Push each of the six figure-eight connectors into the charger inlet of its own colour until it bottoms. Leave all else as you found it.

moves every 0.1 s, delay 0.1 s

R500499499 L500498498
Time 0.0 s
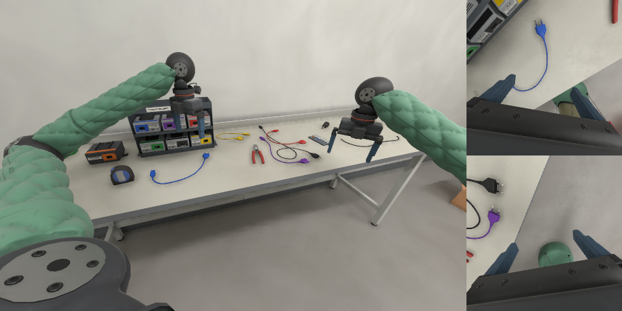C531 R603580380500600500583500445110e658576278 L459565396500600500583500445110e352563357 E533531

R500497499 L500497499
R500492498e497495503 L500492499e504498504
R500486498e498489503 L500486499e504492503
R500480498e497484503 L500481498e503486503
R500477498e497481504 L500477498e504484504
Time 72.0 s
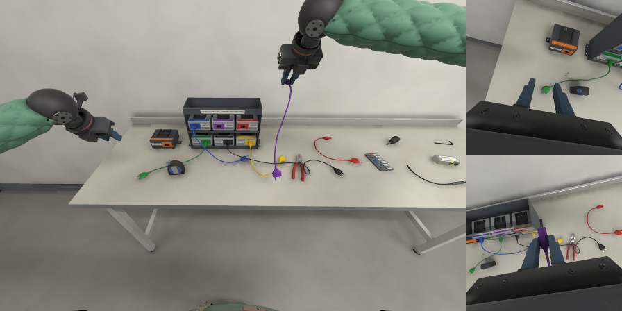C543 R541557399499585553600500502019e657522321 L388597378500585552600500499036e306569255 E500543

R445537489e459506541
R446538492500501501500e458508540
R447539493e455512540
R448541495500501500500e451515540
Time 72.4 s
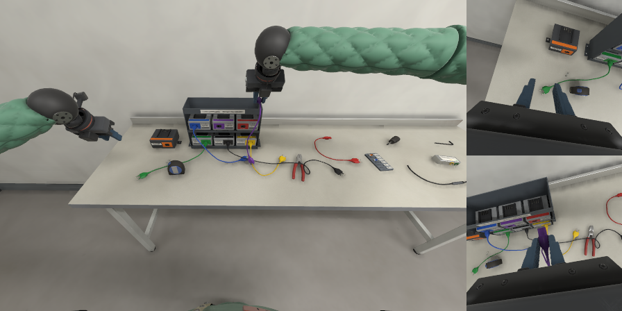C543 R518574396500585553600500500019e640524337 L388597377500585552600500499036e306569255 E500543

R450541497500501500500e451518537
R449543498e449519535
R452543501500501501500
R454545506
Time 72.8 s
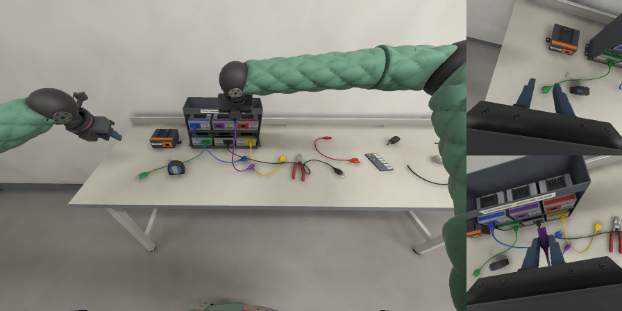C543 R497592396501585552600500499019e621531351 L388597377500585552600500499036e306569255 E500543

R462547516501501500500e456529524
R472545524501501500500e461529519
R483535527e475523512
R492522526
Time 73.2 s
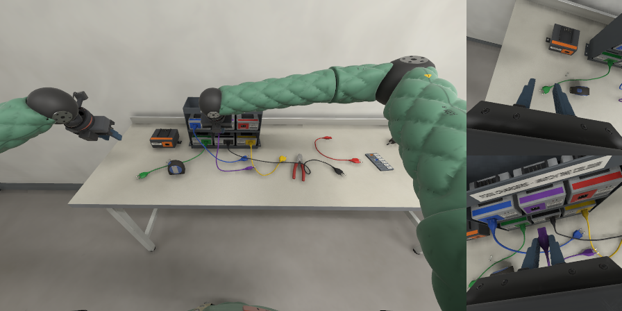C543 R484610404502585552600499497019e606541358 L389597377500585552600500499036e307569254 E500543

R498510519
R501504514
R502502508
R501501506
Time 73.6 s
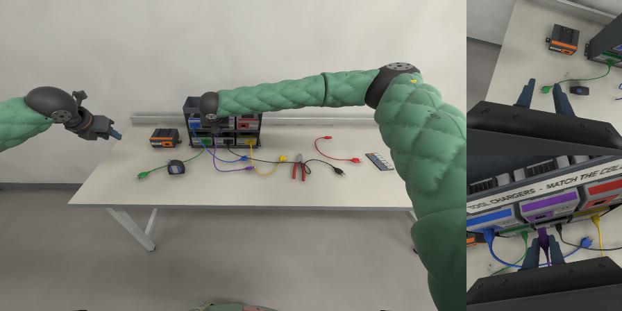C543 R483613411502585553600500497019e605543359 L389596377500585552600500499036e306569255 E500543

hold
hold
hold
hold
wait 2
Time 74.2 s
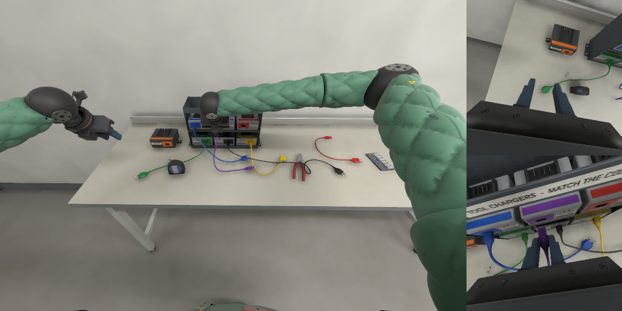C543 R483613412502585553600500497019e604543359 L389596377500585552600500499036e307569255 E500543

hold
R502499499
hold
R502498499
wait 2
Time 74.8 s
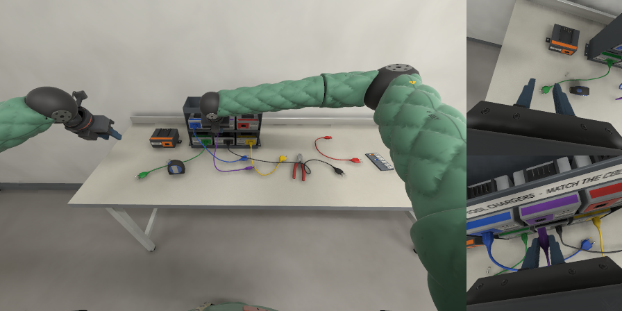C543 R483613412502585553600500497019e605543359 L389596377500585552600500499036e307569255 E500543

R502498504
R502498509499500500500
R502498509
R501498505
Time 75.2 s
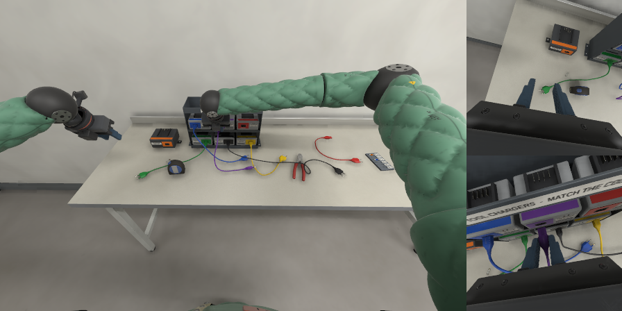C543 R484613415502586552600500497019e604544359 L389596377500585552600500499036e307569255 E500543

R501498503
R501498503
hold
hold
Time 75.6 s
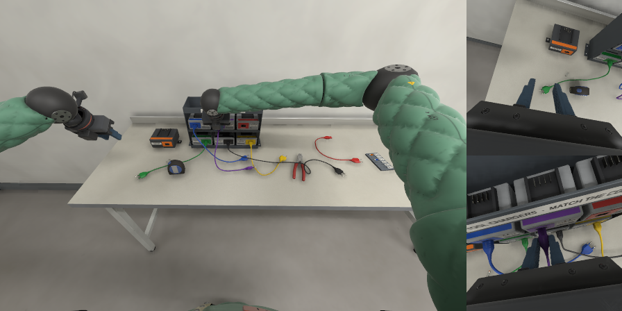C543 R484613416502586552600500497019e604544360 L389596377500585552600500499036e307569255 E500543

hold
hold
R501498502
R501498504e495500502
R501498505
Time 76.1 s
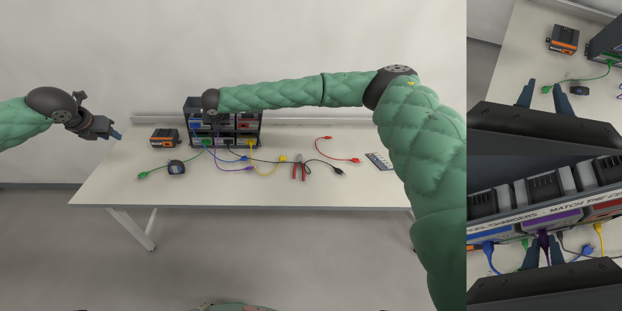C543 R484614417502586551600500497019e604544360 L389597377500585552600500499036e307569255 E500543

R501498506
R501498507
R501498508
R501498509
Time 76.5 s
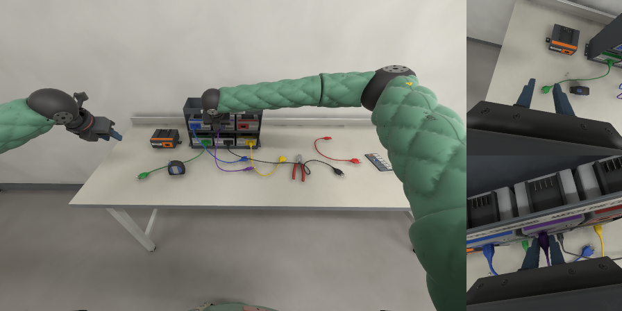C543 R484614419502586551600499497019e603544360 L389597377500585552600500499036e307569255 E500543

R501498510
R501498510
hold
hold
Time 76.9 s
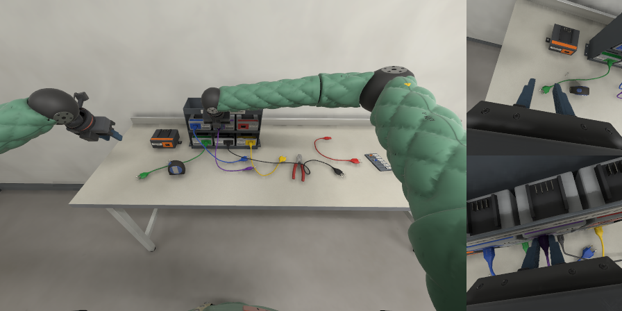C543 R484614421502586550600499497019e603545361 L389597378500585552600500499036e307570255 E500543

hold
R501498501
R501498498502500501517
hold
hold
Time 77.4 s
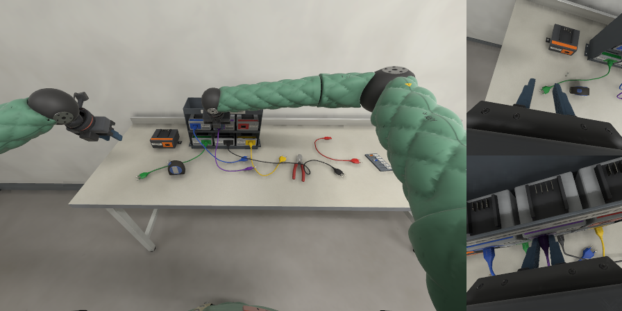C543 R484614420501586551600500497034e604545360 L389598377500585552600500499036e307569254 E500543

hold
R502495497
R510485491500502500500
R521473485500506500500e511487495
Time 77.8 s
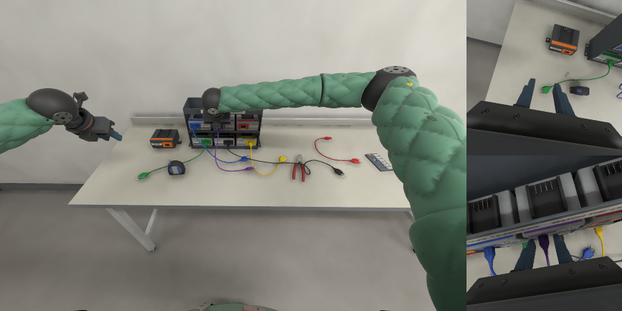C543 R485612418502586551600500496036e605544359 L389598377500585552600500499036e307569254 E500543

R539468480501511500500e525482489
R554472478500514500500e536486484
R566479483500517500500e543490480
R570486489500518500500e541495479
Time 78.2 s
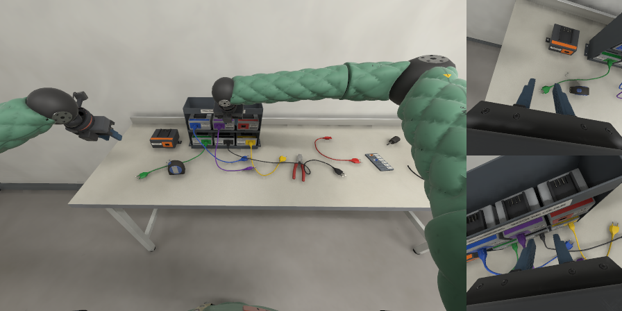C543 R505601411511585551598501478036e621536352 L389597377500585552600500499036e306569255 E500543

R571492497500519499500e539500479
R571497503499518499500e538503478
R571501509499518500500e535505478
R571502513500518500500e533506478
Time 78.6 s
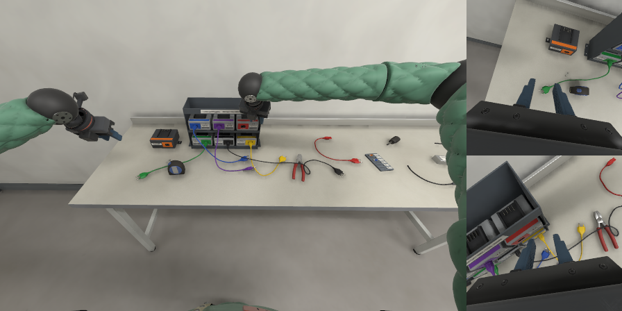C543 R533599412524585546589500454036e638536341 L388597377500585552600500499036e306569254 E500543

R571504516500518499500e529508480
R568506517500517499497e523508483
R568508518500517500497e520509484
R568510519500517500500e520511484
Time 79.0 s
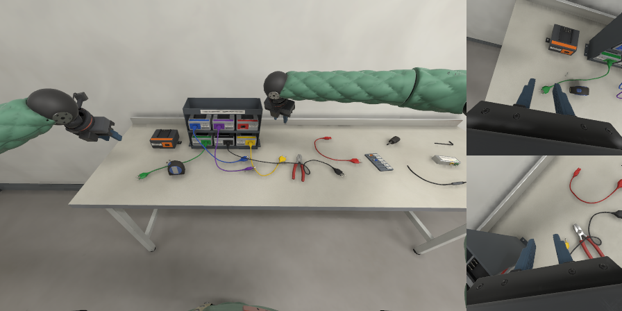C543 R561602419535585539575500433033e650539332 L388597377500585552600500499036e306569254 E500543

R567511519501517500500e515509487
R565513520501517499500e513509489
R565515520501517499500e508511493
R565518521500517500500e506512495
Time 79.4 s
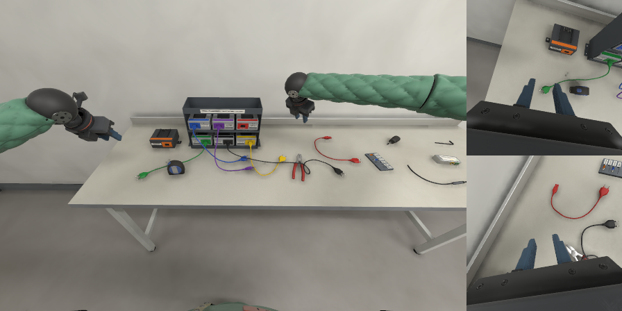C543 R589608427544585529556500417033e657542326 L388597377500585552600500499036e306568254 E500543

R562521520500516500500e504514497
R561522521500516499500e499514503
R559525520501517499500e496516506 Le502503506
R557528520501517500500e494517507
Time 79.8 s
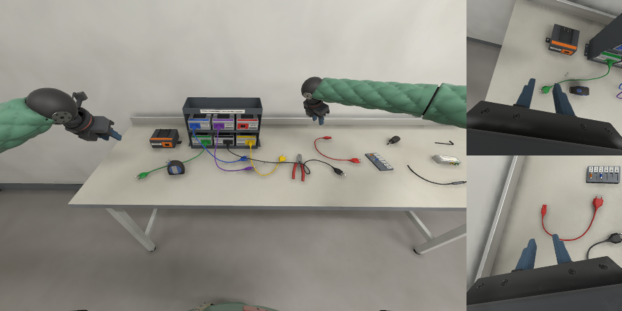C543 R614619436550585518534500406033e659548324 L388598377500585552600500499036e305568254 E500543

R554533520501515500500e490519511
R548532519501513500500
R535529513500510499500
R522523507500506499500
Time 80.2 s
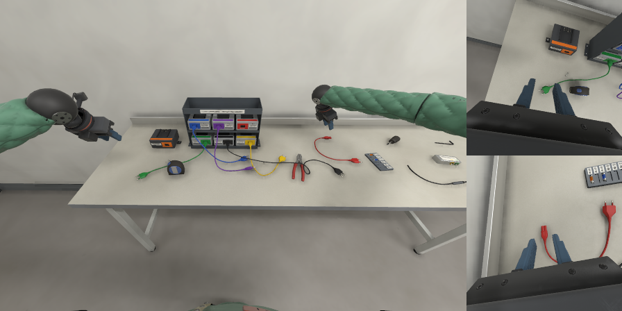C543 R634631443552585507515499401033e656554326 L388597377500585552600500499036e305568254 E500543

R509515503501503500500
R503509500501501500500
hold
hold
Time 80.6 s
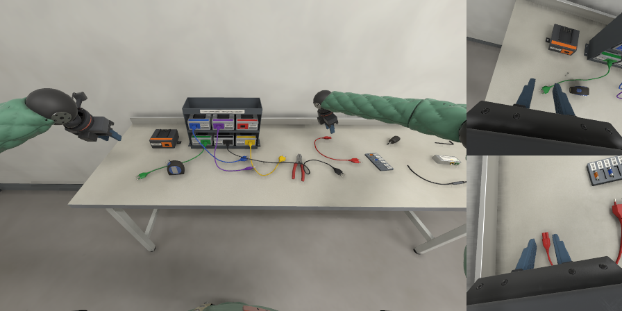C543 R637636444553585507512500401033e655557327 L388597377500585552600500499036e305568254 E500543

hold
hold
hold
R500499499
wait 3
R500508499500502500500
R499517499500505500500
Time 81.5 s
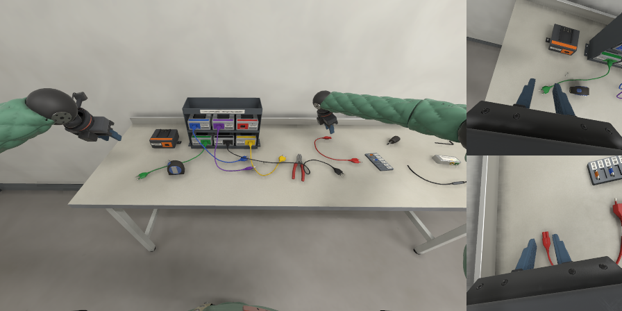C543 R636637445553585507512500401033e655557328 L388597377500585552600500499036e305568254 E500543

R499524499500505500500e486513512
R500524499e488512510
R500520499500501500500e489511509
R500512499
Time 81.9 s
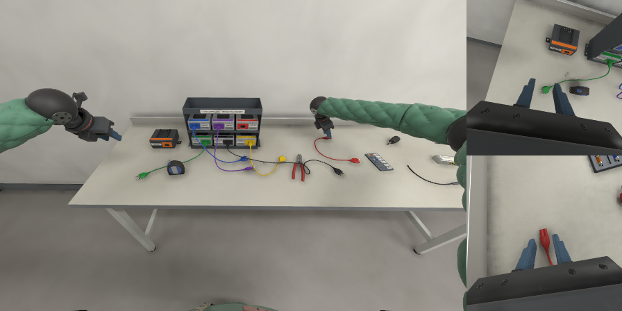C543 R636647444553585503507500400033e652561330 L388597377500585552600500499036e305568254 E500543

R500505499
hold
hold
R501499499500500500467
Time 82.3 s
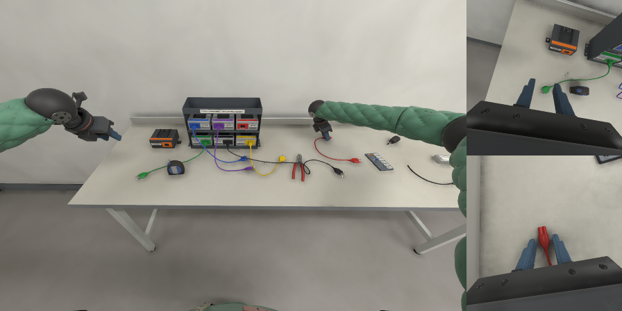C543 R636649445553585503507500400033e652562331 L388597377500585552600500499036e305568254 E500543

hold
hold
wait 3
R501497499
R501487499
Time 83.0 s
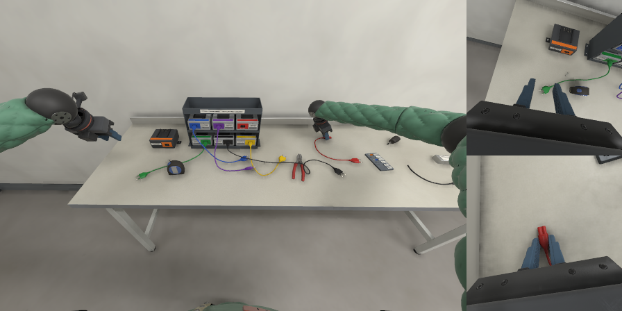C543 R636649445553585503507500400019e652562331 L388597377500585552600500499036e305568254 E500543

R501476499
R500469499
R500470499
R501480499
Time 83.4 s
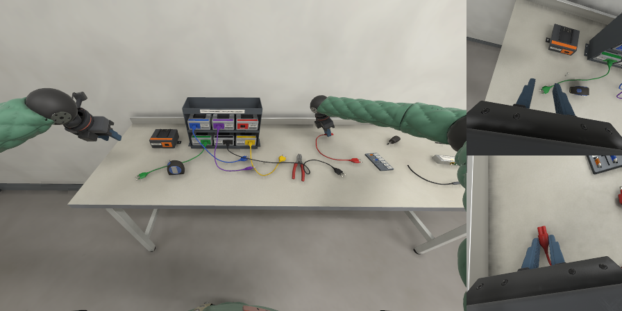C543 R636640445553585504507500400019e654558329 L388597377500585552600500499036e305568254 E500543

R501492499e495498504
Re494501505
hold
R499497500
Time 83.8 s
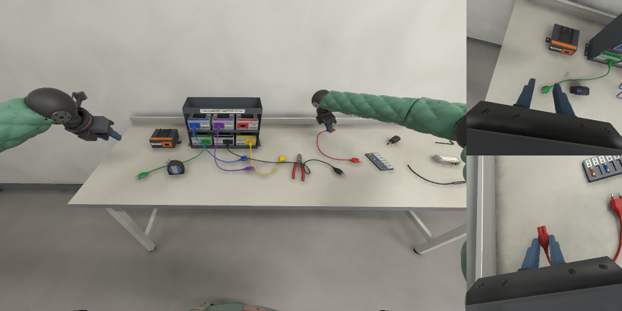C543 R636636445553585503507500400019e654556329 L388597377500585552600500499036e305568254 E500543

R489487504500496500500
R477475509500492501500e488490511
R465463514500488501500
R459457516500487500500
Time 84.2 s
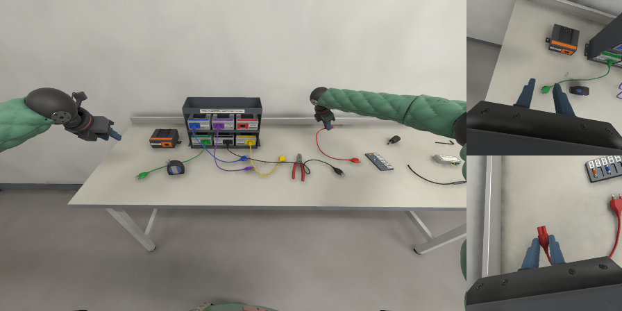C543 R629630448552585507514500401019e651553331 L388597377500585552600500499036e305568254 E500543

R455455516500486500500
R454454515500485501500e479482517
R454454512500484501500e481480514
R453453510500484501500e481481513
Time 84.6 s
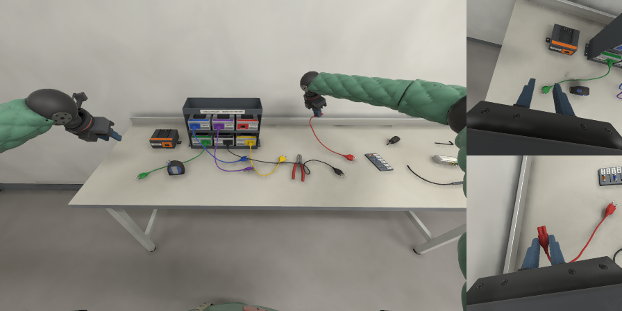C543 R611612454549585518535500406019e646544336 L388597377500585552600500499036e306568254 E500543

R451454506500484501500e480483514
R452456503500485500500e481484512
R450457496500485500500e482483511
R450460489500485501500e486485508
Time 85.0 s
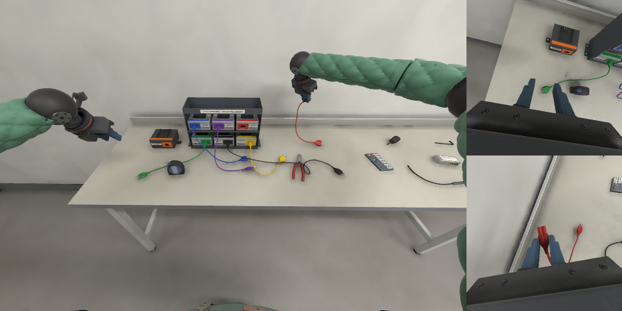C543 R590593457544585529555500417019e641536339 L388597377500585552600500499036e306568254 E500543

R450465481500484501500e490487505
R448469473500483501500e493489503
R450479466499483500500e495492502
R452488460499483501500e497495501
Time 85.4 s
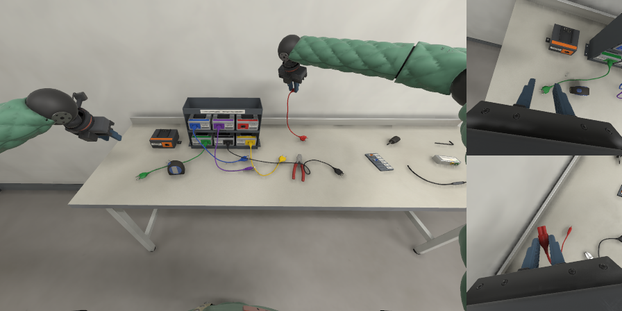C543 R568580449535585538573500432019e640530338 L388597377500585552600500499036e306568254 E500543

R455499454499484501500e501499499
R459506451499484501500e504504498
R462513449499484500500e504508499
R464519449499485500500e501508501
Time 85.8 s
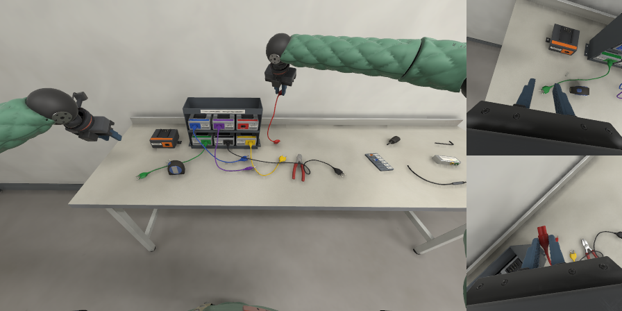C543 R549580430525586545587500451019e643530337 L388597377500585552600500499036e306568254 E500543

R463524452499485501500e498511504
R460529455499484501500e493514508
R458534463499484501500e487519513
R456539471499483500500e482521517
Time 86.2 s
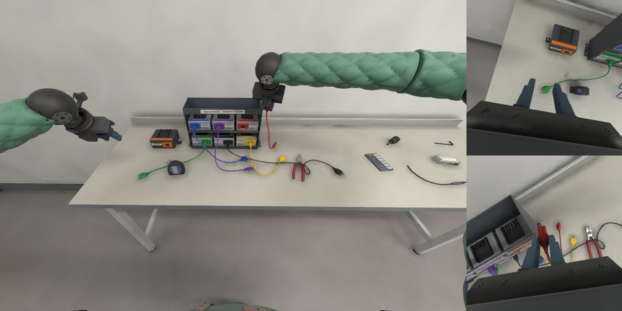C543 R533591412514586549596500472019e641534339 L388597377500585552600500499036e306568254 E500543

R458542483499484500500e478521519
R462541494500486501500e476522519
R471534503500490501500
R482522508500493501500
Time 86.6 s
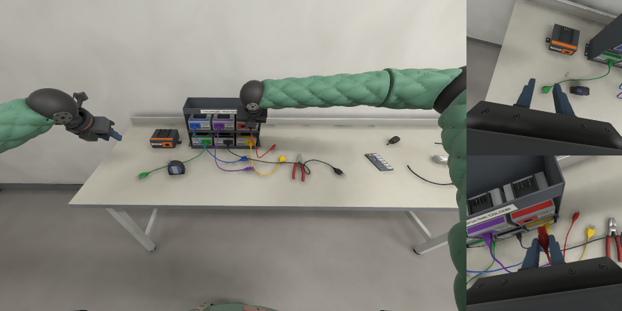C543 R516608406504586550600500493019e633542345 L388597377500585552600500499036e306568254 E500543

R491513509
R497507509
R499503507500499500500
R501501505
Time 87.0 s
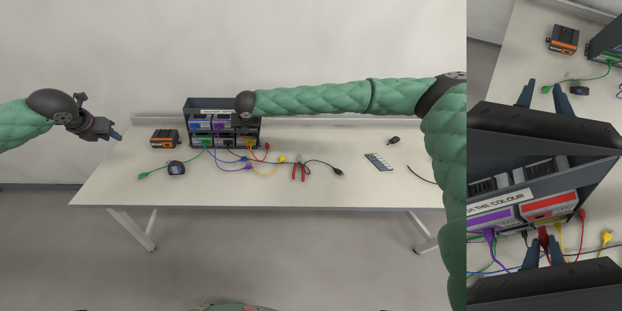C543 R512614410501587550600500497019e631545347 L388597377500585552600500499036e306568254 E500543

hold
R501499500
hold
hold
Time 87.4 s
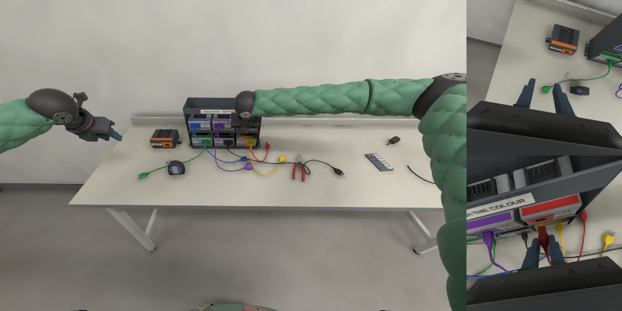C543 R512614412501587550600500498019e630545347 L388597377500585552600500499036e306568254 E500543

hold
hold
hold
R502498498
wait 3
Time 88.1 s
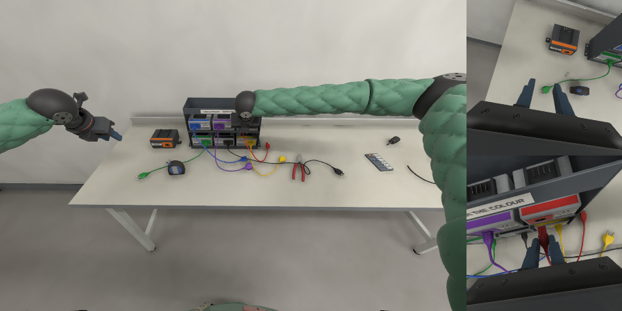C543 R512614411501587550600500498019e631545347 L388597377500585552600500499036e306568254 E500543

R501498501498500500500
R502498503497500500500
R502498504496500500500
R502498504495500500500
R501498504
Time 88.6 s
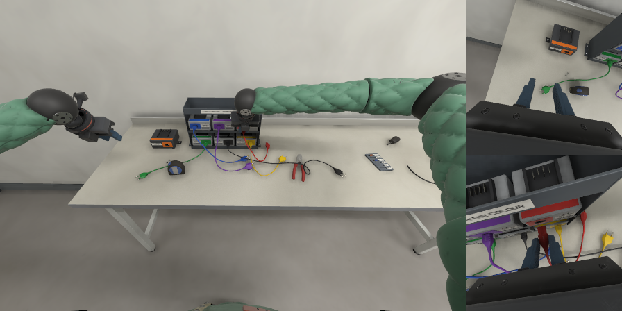C543 R512614413501589546600500498019e630545348 L388597377500585552600500499036e306568254 E500543

R501498504e495499503
R501498503
R501498503
hold
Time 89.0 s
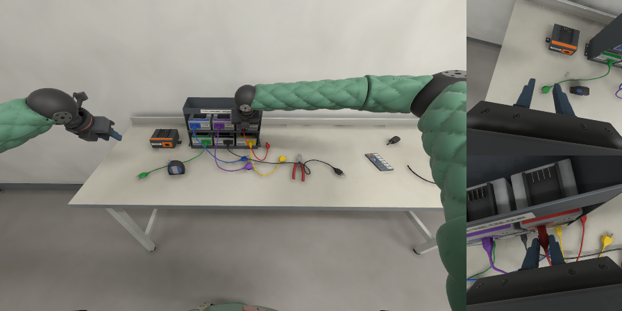C543 R512613415501590544600500498019e629544348 L388597377500585552600500499036e306568254 E500543

hold
hold
hold
R501499501
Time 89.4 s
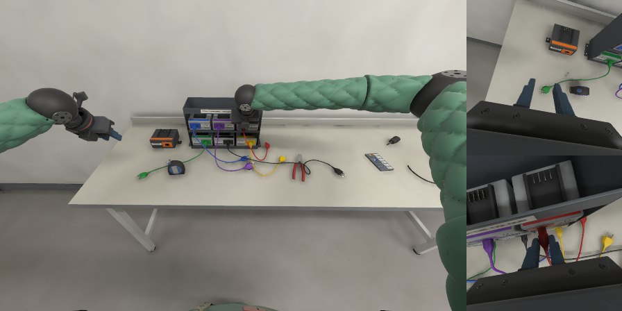C543 R512613415501590544600500498019e629544348 L388597377500585552600500499036e306568254 E500543

R501498504
R502498505
R502498507
R502499508
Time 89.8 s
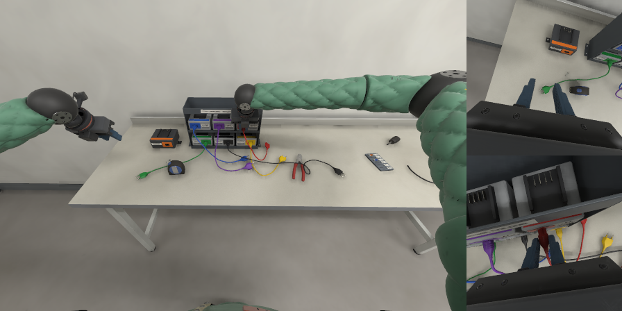C543 R512613417501590543600500499019e629544348 L388597377500585552600500499036e306568255 E500543

R502498508
R502498509
R502498510
hold
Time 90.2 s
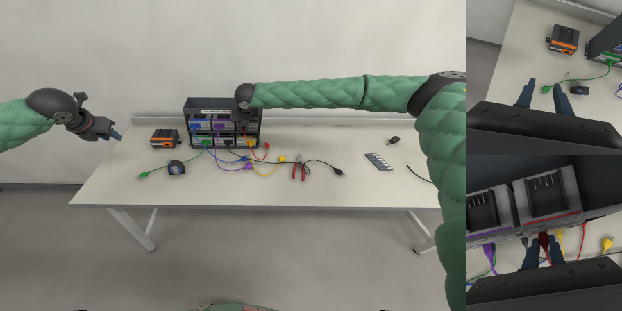C543 R512614419501591542600500499020e628545349 L388597377500585552600500499036e306569255 E500543

hold
hold
hold
R502498501
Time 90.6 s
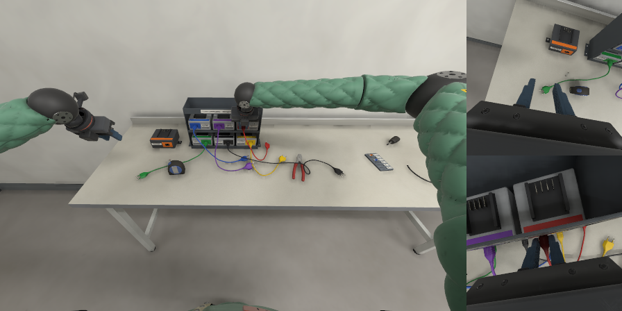C543 R512614420501590543600500499019e628545349 L388597377500585552600500499036e306569255 E500543

R502498499502500500510
R502498499501500500505
hold
hold
R501498497
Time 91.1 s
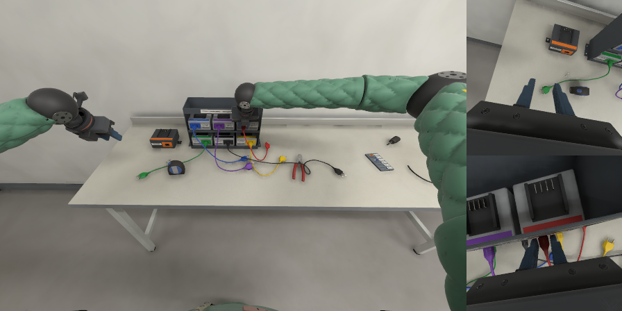C543 R513614419501590543600500499024e628544348 L388597377500585552600500499036e306568254 E500543

R500500490
R500502483e501502500
R500502479e500501500
R501502479e500502500
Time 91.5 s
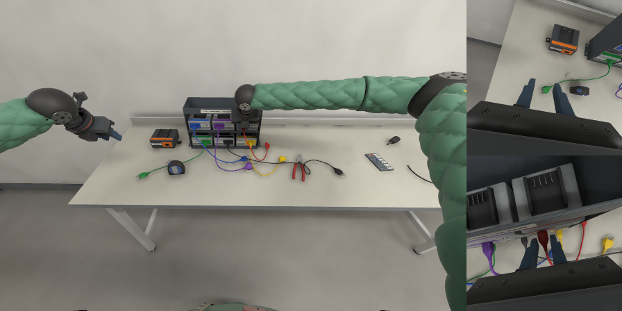C543 R512615415501590544600500498024e630544348 L388597377500585552600500499036e306568254 E500543

R501502486
R501500494
hold
R501499499500500500476
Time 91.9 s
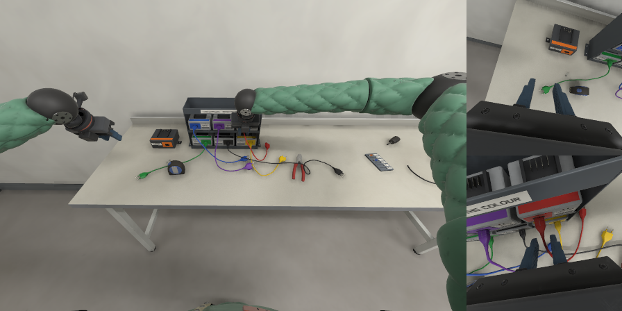C543 R512615411501590544600500498024e630545347 L388597377500585552600500499036e306568254 E500543

hold
hold
hold
hold
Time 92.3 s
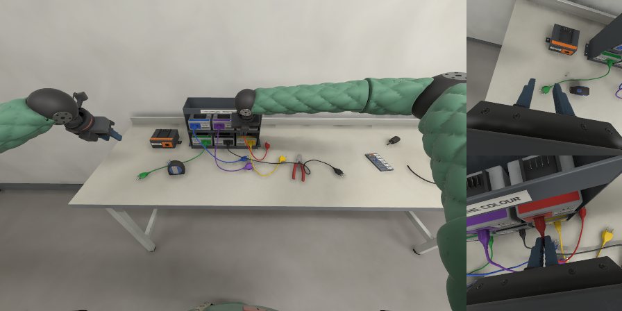C543 R512615411501590544600500499005e630545347 L388597377500585552600500499036e306568254 E500543

R501498503
R501498507
R501498510
R501499512
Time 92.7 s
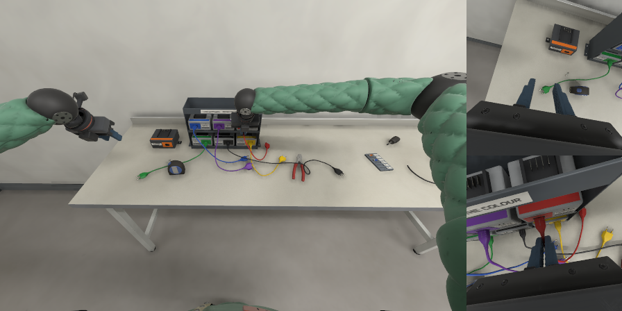C543 R512615412501591542600500499005e630545348 L388597377500585552600500499036e306569255 E500543

R502499515
R502499516
hold
hold
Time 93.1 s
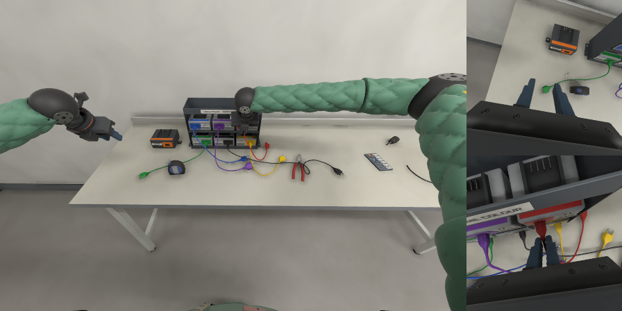C543 R512616414501591541600499499009e629546349 L388597378500585552600500499036e306569256 E500543

hold
R502496503
R501496499503500501528
R501497498
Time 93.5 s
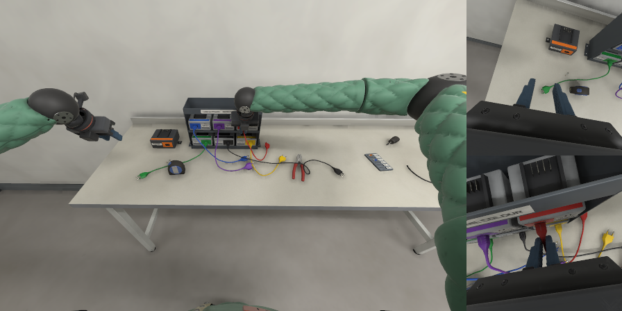C543 R512616414501591542600500499009e630546348 L388597378500585552600500499036e306569255 E500543

hold
hold
R502494496
R505484491e500492499
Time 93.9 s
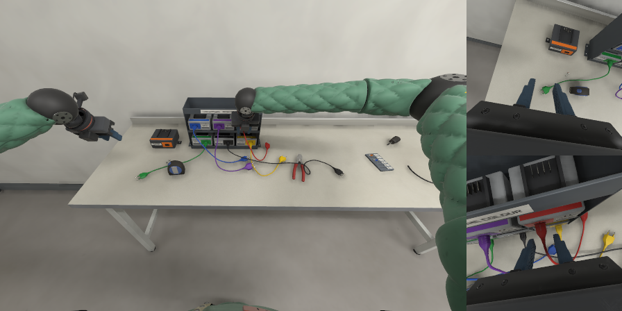C543 R512615413500590543600500499037e630545347 L388597377500585552600500499036e306568254 E500543

R511474484500500500507e510486493
R526471476e525487483
R542475470500500500506e538492473
R551479467e544493466
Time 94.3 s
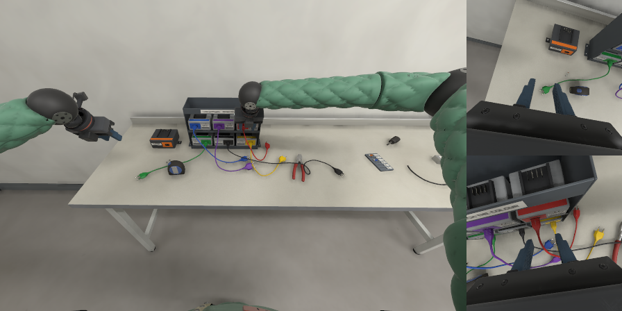C543 R520606406500590544600500499050e641539339 L388597377500585552600500499036e306568254 E500543

R553482467500500500507e545494462
R553483468
R550484469500501500504
R544486473
